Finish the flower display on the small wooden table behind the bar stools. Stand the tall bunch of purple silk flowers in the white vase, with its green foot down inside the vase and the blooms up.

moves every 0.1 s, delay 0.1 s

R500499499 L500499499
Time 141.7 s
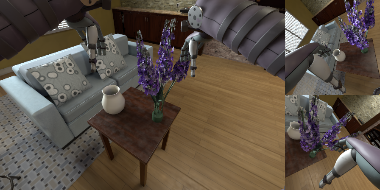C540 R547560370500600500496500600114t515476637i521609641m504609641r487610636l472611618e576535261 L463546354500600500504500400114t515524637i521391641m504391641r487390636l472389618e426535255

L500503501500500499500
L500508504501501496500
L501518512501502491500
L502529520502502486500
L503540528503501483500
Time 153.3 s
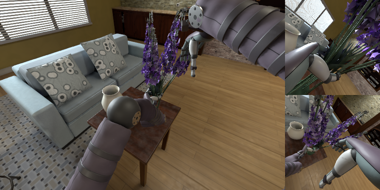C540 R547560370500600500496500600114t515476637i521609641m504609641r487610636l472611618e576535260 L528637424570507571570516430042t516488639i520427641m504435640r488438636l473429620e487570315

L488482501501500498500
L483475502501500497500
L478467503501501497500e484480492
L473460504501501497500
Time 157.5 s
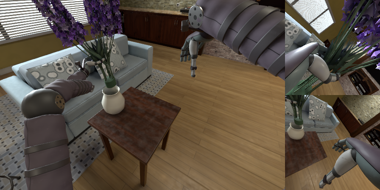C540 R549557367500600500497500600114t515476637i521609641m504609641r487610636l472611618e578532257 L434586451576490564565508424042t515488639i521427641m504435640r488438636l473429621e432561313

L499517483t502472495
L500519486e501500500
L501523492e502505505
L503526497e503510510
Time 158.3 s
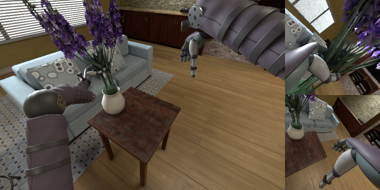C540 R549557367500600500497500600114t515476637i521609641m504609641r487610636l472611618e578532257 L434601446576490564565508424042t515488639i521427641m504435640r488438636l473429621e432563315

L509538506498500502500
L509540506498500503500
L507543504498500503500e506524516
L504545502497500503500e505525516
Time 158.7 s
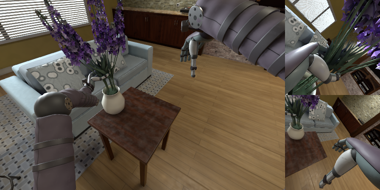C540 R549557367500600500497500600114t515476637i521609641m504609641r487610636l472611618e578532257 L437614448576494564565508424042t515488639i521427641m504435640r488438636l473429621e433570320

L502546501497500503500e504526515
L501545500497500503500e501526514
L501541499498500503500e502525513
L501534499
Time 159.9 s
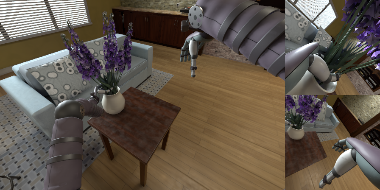C540 R549557367500600500497500600114t515476637i521609641m504609641r487610636l472611618e578532257 L439643450576502564564508424042t515488639i521428641m504435640r488438636l472429621e435586329

hold
hold
hold
hold
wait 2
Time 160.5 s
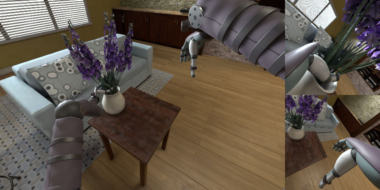C540 R549557367500600500497500600114t515476637i521609641m504609641r487610636l472611618e578532257 L439644450576503564564508424042t515489640i521428641m504435640r488438636l472429621e435586329

hold
Lt501479497i500516495m500508496
Lt500494500i500505499m500502499
Lt500501500i500499500m500499500r500499500l500498500
Lt500502500i499496500m500496500r500496500l500496500
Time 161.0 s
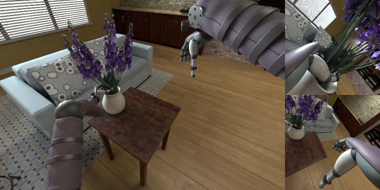C540 R547560370500600500496500600114t515476637i521609641m504609641r487610636l472611618e576535260 L437647452576503565564508424044t515491640i521427641m504435640r488438636l472430621e433589332

Lt500504500i500495500m500493500r500493500l500494500
Lt500506499i500493499m500487500r500488500l500492500
Lt500504500i500495500r500488500l499491500
Lt501500500i500499500m500495501r500491500l499490500
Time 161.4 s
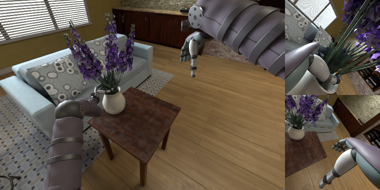C540 R549557367500600500497500600114t515476637i521609641m504609641r487610636l472611618e578532257 L439644450576503564564508424060t515496639i521420640m504424640r488427636l473422621e435586329

Lt500498500i500503500l499492499
hold
hold
L500499498t500499500i500501500r500502500l500502500
L498498497t500499500i501500500r500501500l500501500
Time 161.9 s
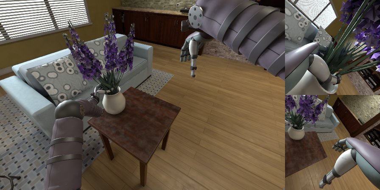C540 R549557367500600500497500600114t515476637i521609641m504609641r487610636l472611618e578532257 L439644450576503564564508424060t515495639i521420641m504421641r487421636l473414620e435586329

Lt500502500i500499500m500498500r500498500l500499500
L497498496t500504500i500496500m500496500r500495500l500497500
L497498496t500506500i500494500m500493500r500492500l500496500
L497498496t500516500i500484500m500483500r500483500l500483500
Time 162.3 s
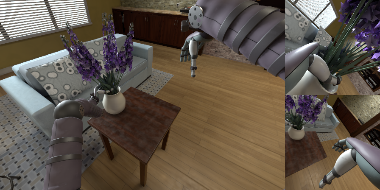C540 R549557367500600500497500600114t515476637i521609641m504609641r487610636l472611618e578532257 L438644449576502564564508424066t515498640i521417641m504418641r487418636l473412620e434586329

L497497497t500525498i500477500m500475500r500477499l500480500
L497498497i500480500m500479500r500481499
L498498497m500489499r500488500
L498499497l500497498
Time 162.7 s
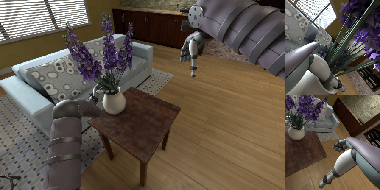C540 R549557367500600500497500600114t515476637i521609641m504609641r487610636l472611618e578532257 L437643448576502564564508424114t515523638i521392641m504392641r487394636l472392620e434585328

L498498497
L497498496
L497498496
L497498496
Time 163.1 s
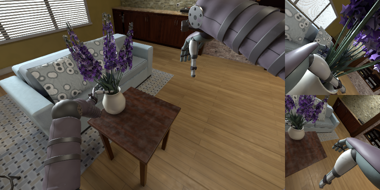C540 R549557367500600500497500600114t515476637i521609641m504609641r487610636l472611618e578532257 L436643447576502564564508424114t515525637i521391641m504390640r487390636l472392620e433585328

L498498497
L497498497
L495498495
L492498492
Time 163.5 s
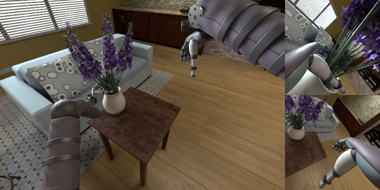C540 R549557367500600500497500600114t515476637i521609641m504609641r487610636l472611618e578532257 L435643446576502564564508424114t515524637i521391641m504390640r487390636l472392620e433584328

L487497488
L482497483
L475497478
L470497473e486491491
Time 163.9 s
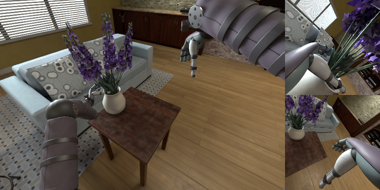C540 R549557367500600500497500600114t515476637i521609641m504609641r487610636l472611618e578532257 L431642442576502565564508424114t515524637i521391641m504390640r487390636l472392620e430582326

L467497470e485490490
L466497470e485491490
L469497473
L474498477
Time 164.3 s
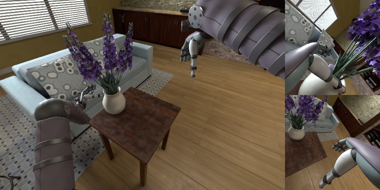C540 R549557367500600500496500600114t515476637i521609641m504609641r487610636l472611618e578532257 L419642433576503565564508424114t515524637i521391641m504390640r487390636l472392620e425579323

L482498483
L487499488
L493498493
hold
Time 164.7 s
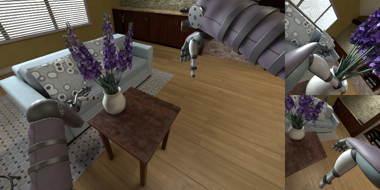C540 R549557367500600500497500600114t515476637i521609641m504609641r487610636l472611618e578532257 L413641428576502564564508424114t515524637i521391641m504390640r487390636l472392620e421577320

hold
hold
hold
hold
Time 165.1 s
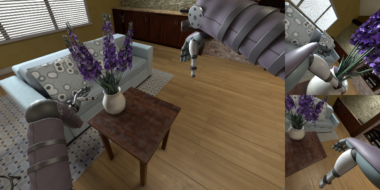C540 R549557367500600500496500600114t515476637i521609641m504609641r487610636l472611618e578532257 L412641427576502564564508424114t515524637i521391641m504390640r487390636l472392620e421577320

hold
hold
hold
hold
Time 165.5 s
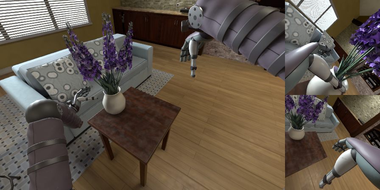C540 R549557367500600500496500600114t515476637i521609641m504609641r487610636l472611618e578532257 L413642427576502564564508424114t515524637i521391641m504390640r487390636l472392620e421577320

done
